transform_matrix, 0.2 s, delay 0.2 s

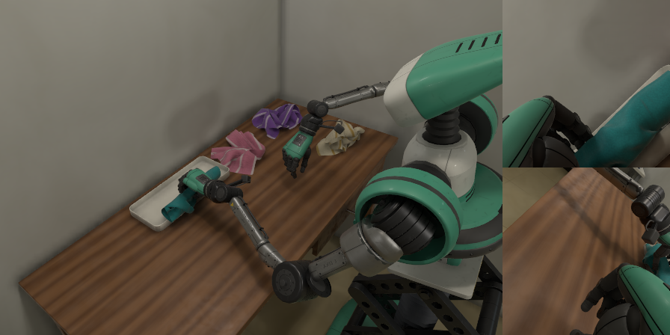R 455 -111 861, 0 -1 -100, 17 99 -1, 13, tips 15 27 124, 15 66 125, 7 44 74, -10 40 66, -21 39 60. L 724 133 845, 60 -1 -80, -78 20 -59, 28, tips 17 -18 126, 20 -61 127, 5 -59 127, -12 -56 122, -27 -51 109. Base. Camera -20 814 1708, 46 -63 -62, -83 -56 -4
right matrix: -0.985 0.172 0.000 0.455 0.172 0.985 -0.006 -0.111 -0.001 -0.006 -1.000 0.861; gripper: 0.013; thumb: 0.015 0.027 0.124; index: 0.015 0.066 0.125; middle: 0.007 0.044 0.074; ring: -0.010 0.040 0.066; little: -0.021 0.039 0.060
left matrix: -0.169 -0.784 0.597 0.724 -0.979 0.204 -0.009 0.133 -0.115 -0.586 -0.802 0.845; gripper: 0.028; thumb: 0.017 -0.018 0.126; index: 0.020 -0.061 0.127; middle: 0.005 -0.059 0.127; ring: -0.012 -0.056 0.122; little: -0.027 -0.051 0.109
base: 0.000 0.000 0.000

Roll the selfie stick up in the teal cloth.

right matrix: -0.985 0.172 -0.001 0.455 0.172 0.985 -0.006 -0.111 0.000 -0.006 -1.000 0.861; thumb: 0.015 0.026 0.124; index: 0.015 0.067 0.125; middle: 0.007 0.044 0.075; ring: -0.010 0.040 0.065
left matrix: -0.170 -0.787 0.593 0.749 -0.979 0.205 -0.008 0.133 -0.115 -0.582 -0.805 0.841; gripper: 0.013; thumb: 0.018 -0.055 0.115; index: 0.021 -0.042 0.120; middle: 0.004 -0.047 0.122; ring: -0.012 -0.053 0.120
